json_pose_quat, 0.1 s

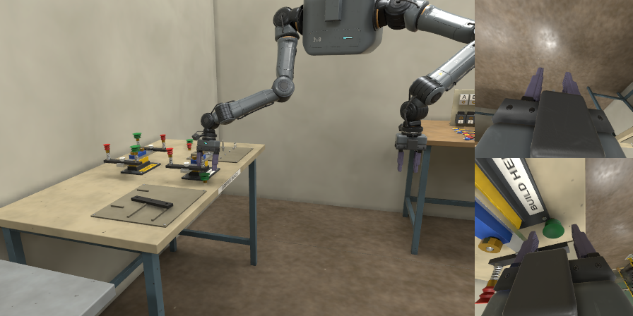R 463 -429 62, 26 4 -97, -13 99 1, 68. L 301 371 137, 0 0 -100, 30 -96 0, 41. Base. Camera 1645 549 544, -79 -54 -28, -56 83 -3
{"right": {"position": [0.463, -0.429, 0.062], "rotation": [0.131, -0.064, 0.989, 0.012], "gripper": 0.068}, "left": {"position": [0.301, 0.371, 0.137], "rotation": [0.000, -0.989, -0.150, -0.002], "gripper": 0.041}, "base": [0.000, 0.000, 0.000]}

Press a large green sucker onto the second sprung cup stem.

{"right": {"position": [0.464, -0.429, 0.062]}}
